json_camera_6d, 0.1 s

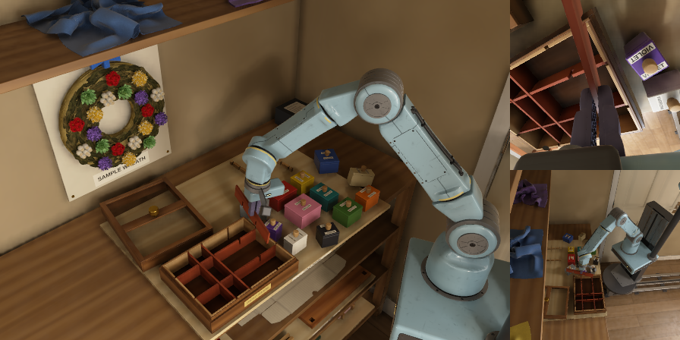R -5 113 1308, -12 78 61, 89 -19 42, 4. Camera 1015, 0 -80 -60
{"arm": {"position": [-0.005, 0.113, 1.308], "rotation": [-0.443, -0.593, 0.673, 0.889, -0.192, 0.416], "gripper": 0.004}}

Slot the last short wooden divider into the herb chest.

{"arm": {"position": [-0.004, 0.147, 1.268], "rotation": [-0.585, -0.535, 0.610, 0.803, -0.278, 0.527], "gripper": 0.000}}
